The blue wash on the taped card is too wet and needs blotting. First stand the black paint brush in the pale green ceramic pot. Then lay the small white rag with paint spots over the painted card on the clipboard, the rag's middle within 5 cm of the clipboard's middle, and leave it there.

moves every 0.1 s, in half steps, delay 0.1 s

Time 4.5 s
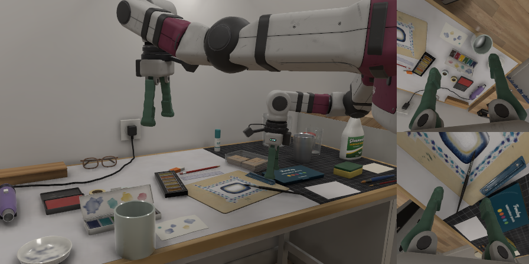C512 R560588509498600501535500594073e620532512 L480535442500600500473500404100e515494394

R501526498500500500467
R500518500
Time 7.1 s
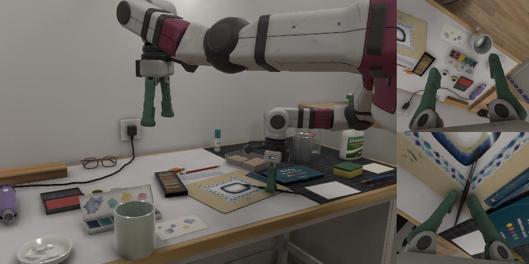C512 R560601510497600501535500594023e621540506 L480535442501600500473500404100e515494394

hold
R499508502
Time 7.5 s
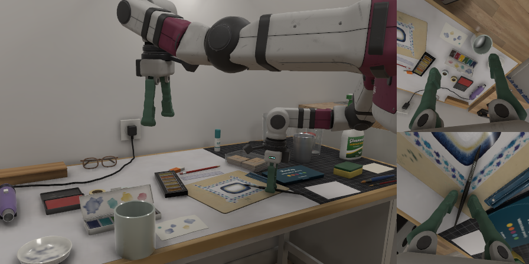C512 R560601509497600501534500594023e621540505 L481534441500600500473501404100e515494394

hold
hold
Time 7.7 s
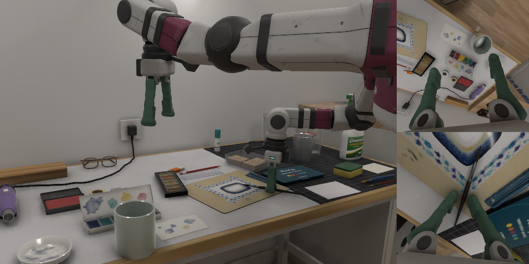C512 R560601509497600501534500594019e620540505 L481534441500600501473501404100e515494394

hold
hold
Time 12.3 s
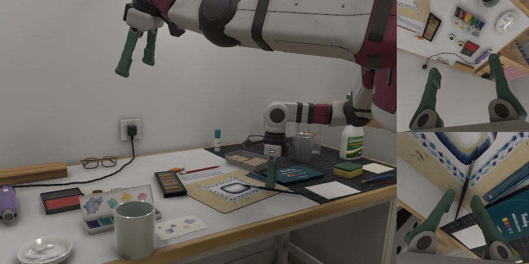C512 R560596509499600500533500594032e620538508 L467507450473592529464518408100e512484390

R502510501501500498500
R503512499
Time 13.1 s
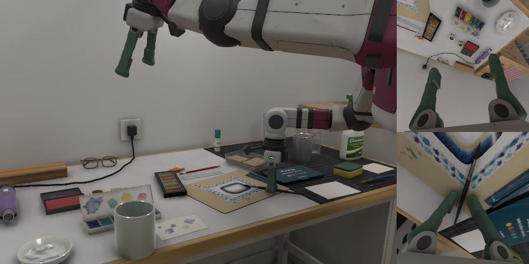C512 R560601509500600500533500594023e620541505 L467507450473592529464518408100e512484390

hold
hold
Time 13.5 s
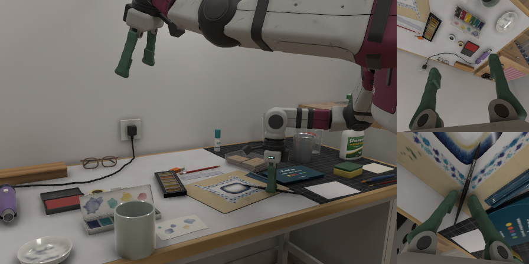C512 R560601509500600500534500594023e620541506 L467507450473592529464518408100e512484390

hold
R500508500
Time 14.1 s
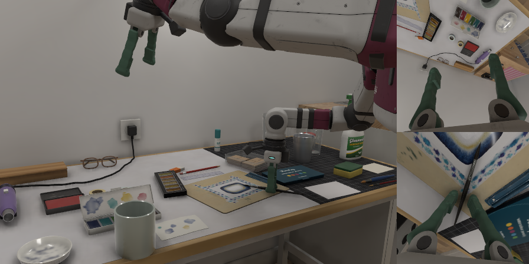C512 R560601509500600501533499594022e619541505 L467507449473592529464519408100e512484390

hold
hold
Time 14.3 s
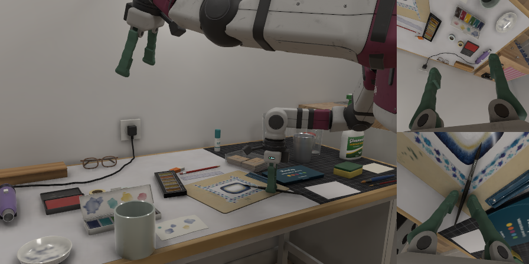C512 R560601509500600500533500594017e619541505 L467507449473592529464519408100e512484390

hold
hold
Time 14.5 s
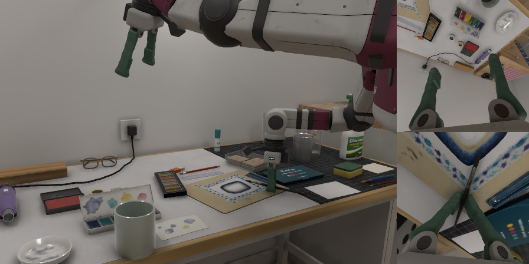C512 R560601509500600500533500594001e619541505 L467507450473592529464518408100e512484390

hold
hold
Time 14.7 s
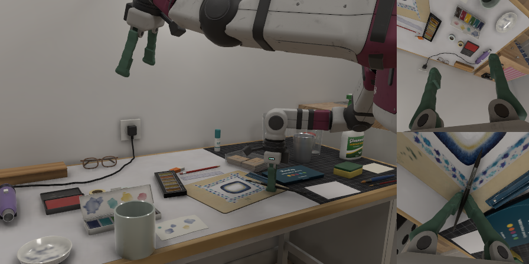C512 R560601509500600500533500594000e619541505 L467507450473592529464518408100e512484390

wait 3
R501508503
R501504503
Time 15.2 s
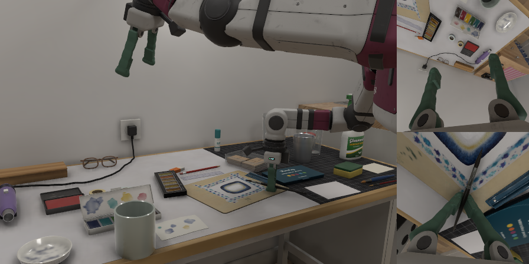C512 R560601509500600501533499594000e620541505 L467507450473592529464518408100e512484390

R501498503
R501496503
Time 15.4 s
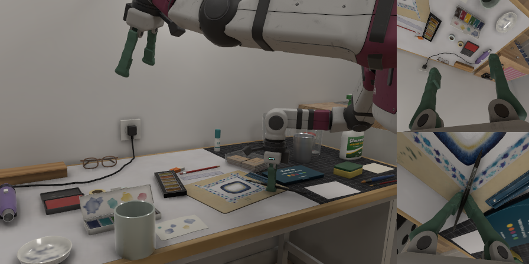C512 R560601509500600500533500594000e620541505 L467507450473592529464518408100e512484390

hold
hold
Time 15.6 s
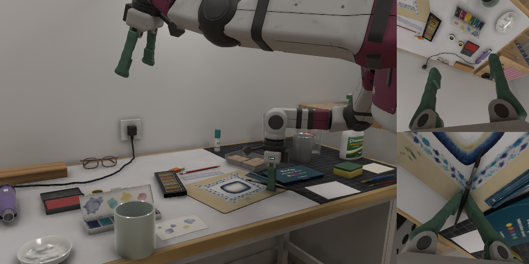C512 R560601510500600500534500594000e620541505 L467507450473592529464518408100e512484390

hold
R501494498
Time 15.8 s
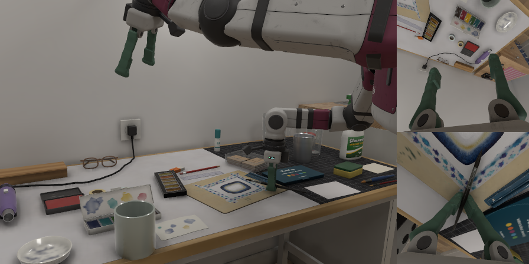C512 R560601510500600500534500594000e620541505 L467507450473592529464518408100e512484390

R500488500
R500484500
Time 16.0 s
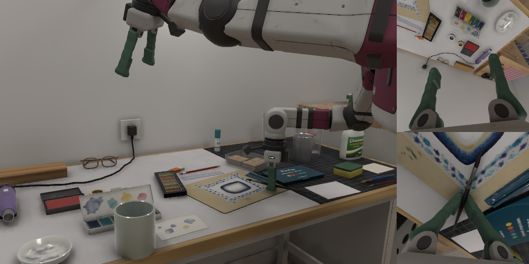C512 R560600509500600500533500594000e620540506 L467507450473592529464518408100e512484390

R500482500
R500482500
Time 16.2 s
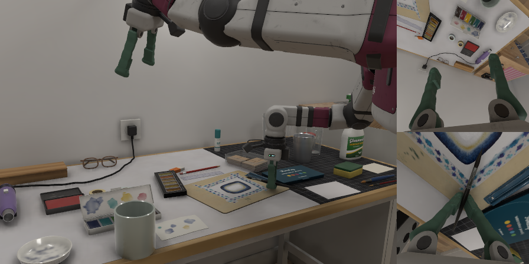C512 R560599509500600500533500594000e620539507 L467507450473592529464518408100e512484390

R500484500
R500490500
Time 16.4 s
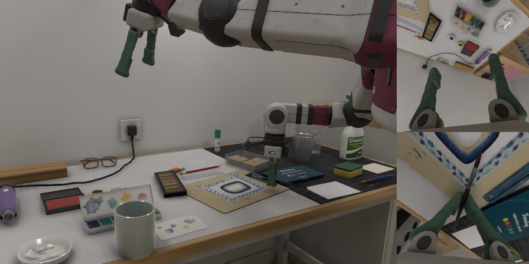C512 R560597509500600500534500594000e620538508 L467507450473592529464518408100e512484390

hold
hold
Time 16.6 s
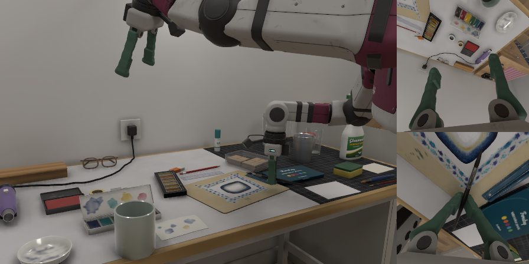C512 R560595510500600500533500594000e620537508 L467507450473592529464518408100e512484390

R500494500
R498488499
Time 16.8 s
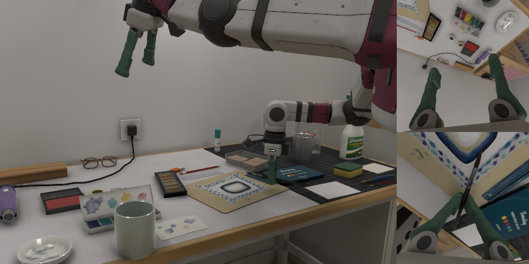C512 R560595509500600500534500594000e620537508 L467507450473592529464518408100e512484390

R495478496499498502500
R488468488498496504500
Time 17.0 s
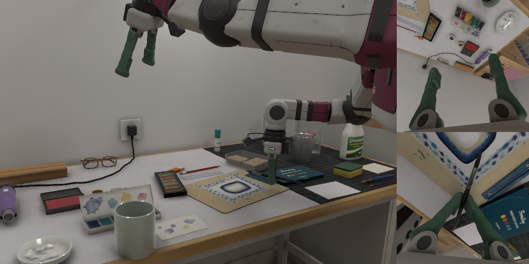C512 R560593509500600500533500594000e620537509 L467507450473592529464518408100e512484390

R471462473498492510500
R453462458495488515500
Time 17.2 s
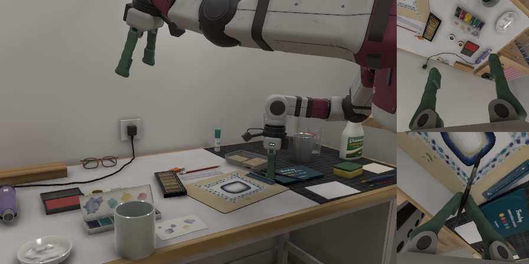C512 R558589507497600500531501595000e619535510 L467507450473592529464518408100e512484390

R437464442494484523500
R425468430494480528500
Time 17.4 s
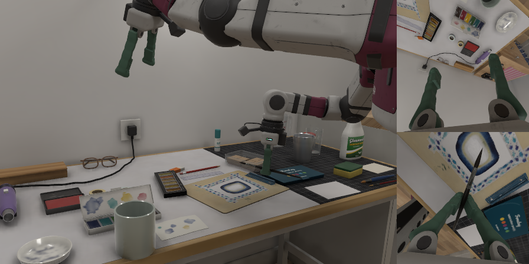C512 R550584500487599497524506597000e615537509 L467507450473592529464518408100e512484390

R420468425495478531500
R418468425494476532500
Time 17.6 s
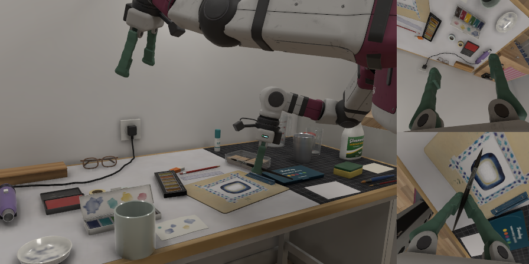C512 R541581492477597494515510598000e610541506 L467507450473592529464518408100e512484390

R419466423492476532500
R419466423492478532500
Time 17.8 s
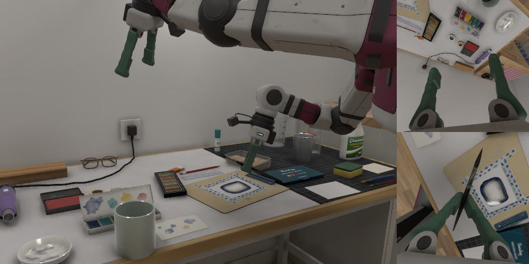C512 R534578486469594490507513599000e608543504 L467507450473592529464518408100e512484390

R418466425492478532500
R419466423492478532500
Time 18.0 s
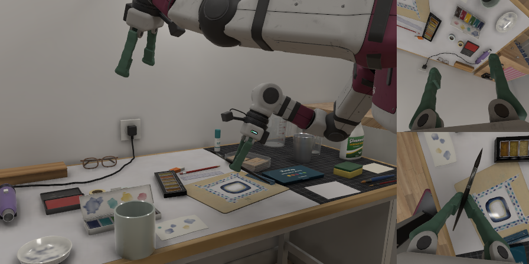C512 R522573475457588483494516598000e599550497 L467507450473592529464518408100e512484390

R419466423494478532500
R419464423494478532500
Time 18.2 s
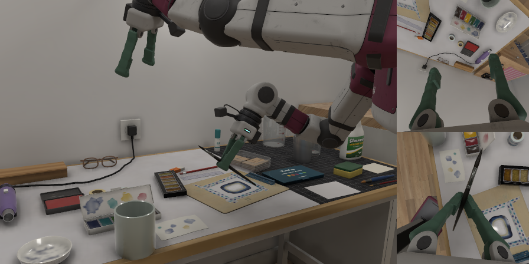C512 R515570469450584478486517597000e596552494 L467507450473592529464518408100e512484390

R421464424492478532500
R420466425492478532500
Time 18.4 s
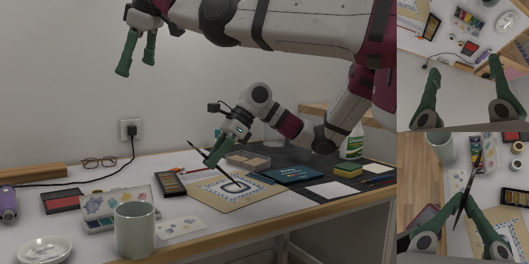C512 R504565458441575470473517595000e587555484 L467507450473592529464518408100e512484390

R420466425494478532500
R421464424494478532500
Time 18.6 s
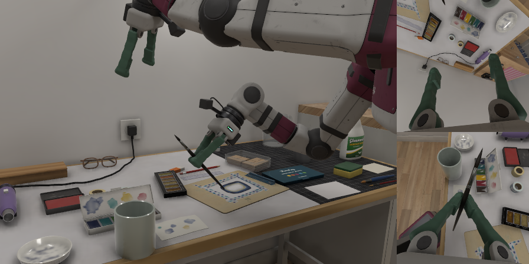C512 R497562452437569464465516592000e584556480 L467507450473592529464518408100e512484390

R421464424494478532500
R421464424492476532500
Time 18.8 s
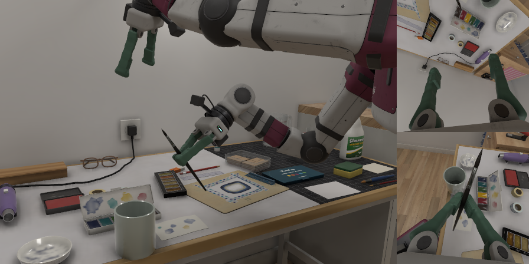C512 R488558443432560457455513589000e578556473 L467507450473592529464518408100e512484390

R424464423492476532500
R426466426494480532500
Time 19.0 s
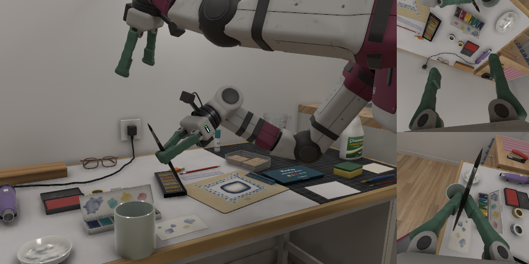C512 R479554434431550449446510583000e572555468 L467507450473592529464518408100e512484390

R435472437494484528500
R447478449494486522500
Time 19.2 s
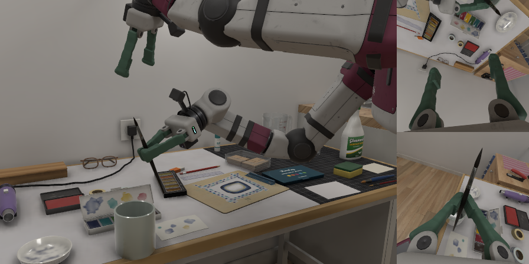C512 R471550426429541442438505579000e566553462 L467507450473592529464518408100e512484390

R467486467498490514500
R482492483498496508500
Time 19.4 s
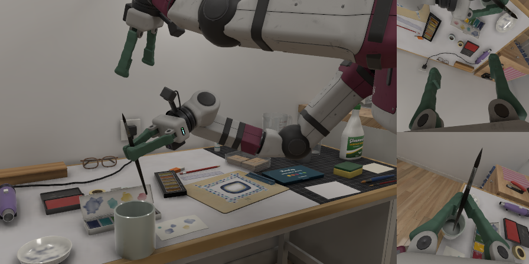C512 R465548420430535438434500575000e560549459 L467507450473592529464518408100e512484390

hold
hold
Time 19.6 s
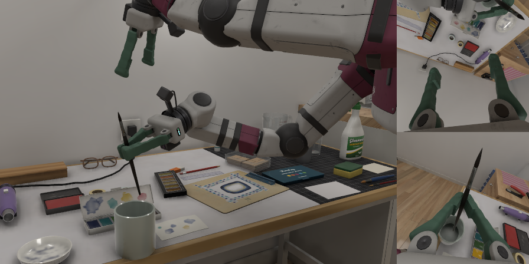C512 R464547419430533437433500575000e559549458 L467507450473592529464518408100e512484390

hold
hold
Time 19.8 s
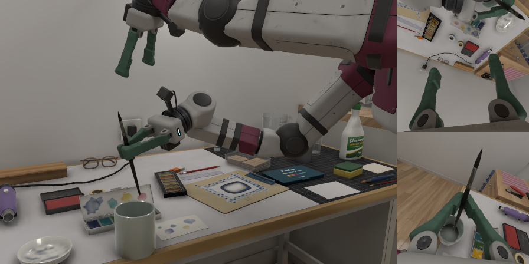C512 R464547420430533437433500575000e559549458 L467507450473592529464518408100e512484390

R500510500
R500522500
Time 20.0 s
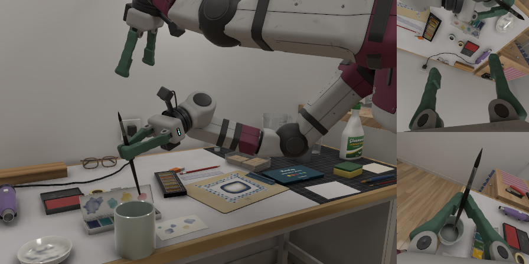C512 R464548420429533437434500575000e559549458 L467507450473592529464518408100e512484390

R500538500
R500554500
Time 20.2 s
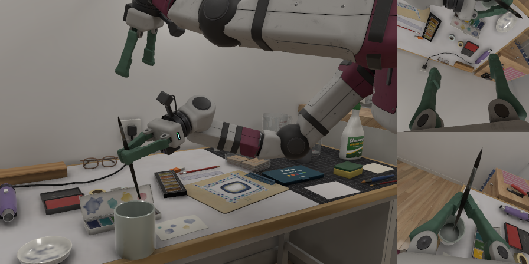C512 R464551420430533437433500575000e560549458 L467507450473592529464518408100e512484390

R500560500499500502500
R502560501
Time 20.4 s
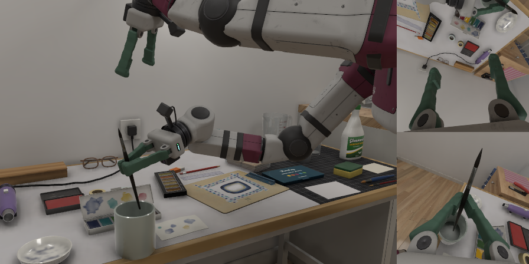C512 R464557420430533437433500574000e561550457 L467507450473592529464518408100e512484390

R503560499
R501556498
